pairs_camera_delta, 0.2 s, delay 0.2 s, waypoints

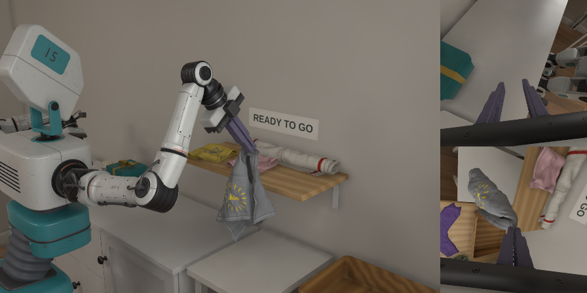R 80 1 1248, 53 68 50, 50 -73 46, 3. L -574 75 1976, 43 90 -8, -23 2 -97, 39. Base. Camera 839, -1 -96 -29

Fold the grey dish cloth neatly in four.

R: position x=-30 y=+30 z=+40 rotation rx=+4.0 ry=+0.8 rz=+1.4 grip=+2 | L: position x=+15 y=+4 z=-14 rotation rx=+0.3 ry=+0.9 rz=-1.3 grip=+7 | base forward=+0 left=+0 turn_left=+0.0
